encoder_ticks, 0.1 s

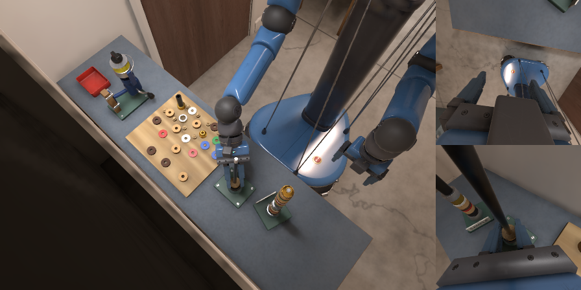R joints -15 10 78 34 -51 132, 588 17 79, 48 57 -67, 77 -64 0, 29. L joints 5 -14 125 0 -111 -5, 338 240 125, 0 0 -100, 0 -100 0, 94. Torso joints 726. Base. Camera 759 162 892, -25 -30 -92, -70 72 -5
1881,2160,2932,2435,1473,3546,29,2109,1891,3470,2048,784,1987,94,726,0,0,2048

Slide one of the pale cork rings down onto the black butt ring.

1880,2161,2913,2440,1489,3535,26,2109,1891,3470,2048,784,1987,94,726,0,0,2048
